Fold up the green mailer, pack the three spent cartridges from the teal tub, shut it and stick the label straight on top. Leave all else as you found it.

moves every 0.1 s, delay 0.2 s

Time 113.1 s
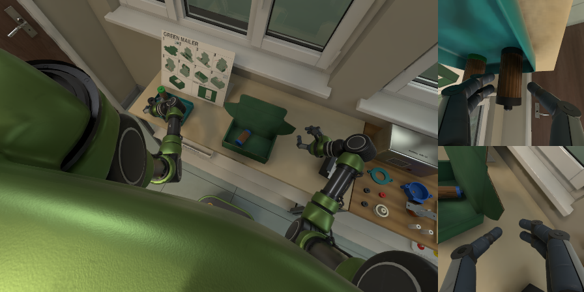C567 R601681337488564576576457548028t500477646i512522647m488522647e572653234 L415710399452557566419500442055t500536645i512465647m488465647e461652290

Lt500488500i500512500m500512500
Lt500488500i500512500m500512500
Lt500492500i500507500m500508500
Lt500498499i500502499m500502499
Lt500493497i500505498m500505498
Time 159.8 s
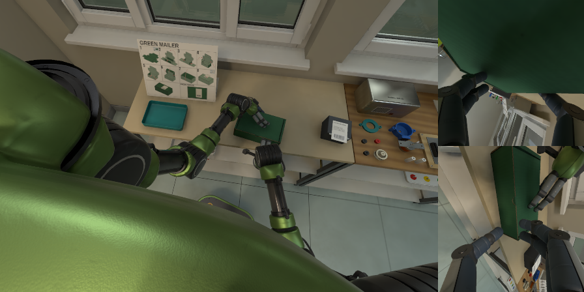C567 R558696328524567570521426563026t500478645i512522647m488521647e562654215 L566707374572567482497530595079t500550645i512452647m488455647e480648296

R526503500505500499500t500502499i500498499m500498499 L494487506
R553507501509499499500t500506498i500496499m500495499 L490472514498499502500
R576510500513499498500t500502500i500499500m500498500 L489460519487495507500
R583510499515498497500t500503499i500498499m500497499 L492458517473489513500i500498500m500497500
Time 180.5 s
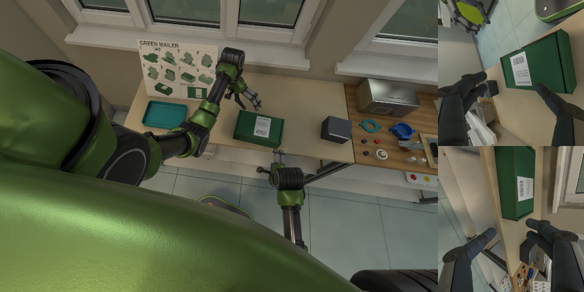C567 R568691312517562577513421560050t500466645i512533647m488533646e562650193 L543677372558568455449574545080t500549645i512452647m488452647e483640312

hold
hold
hold
hold
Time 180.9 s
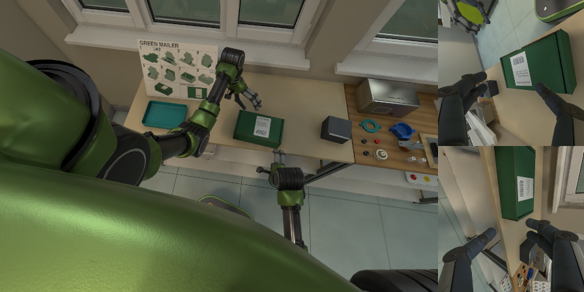C567 R568691312517562577513421560050t500466645i512533647m488533646e562650193 L543677372558568455449574545080t500549645i512452647m488452647e483640312

done
